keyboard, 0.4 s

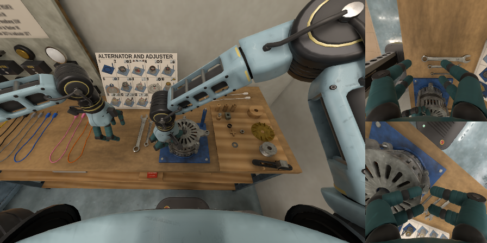R -61 469 238, -5 100 7, -82 0 -57, 12, tips 19 -14 109, 19 14 109, -19 11 108, -19 -11 108. L -257 413 253, 0 100 1, 1 -1 100, 55, tips 19 35 132, 19 -36 131, -19 -35 131, -19 35 131. Base. Head 0 54. Camera 576, 0 81 58, 100 0 0

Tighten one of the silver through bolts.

R> d2 r35 s2 q8 x1 middle 0 1 1 L> x1
